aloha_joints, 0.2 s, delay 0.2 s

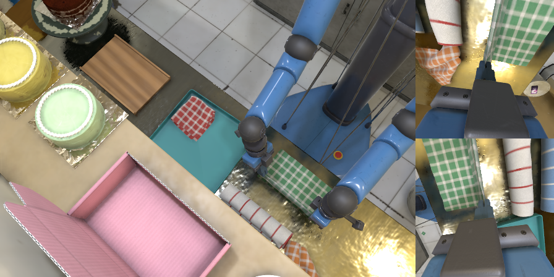R joints -12 21 78 20 -88 -78, 577 -30 921, 10 37 -92, 99 1 11, 2. L joints -3 19 83 0 -96 -87, 575 193 918, 11 0 -99, -99 0 -11, 2. Torso joints 776. Base. Camera 864 76 2078, -20 -26 -94, -68 73 -5
[-0.046, 0.331, 1.455, -0.003, -1.676, -1.522, 0.03, -0.213, 0.369, 1.359, 0.348, -1.540, -1.362, 0.02, 0.776, 0.000, 0.000, 0.000]

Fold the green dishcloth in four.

[-0.053, 0.228, 1.558, -0.008, -1.615, -1.516, 0.02, -0.227, 0.271, 1.459, 0.336, -1.483, -1.370, 0.02, 0.776, 0.000, 0.000, 0.000]
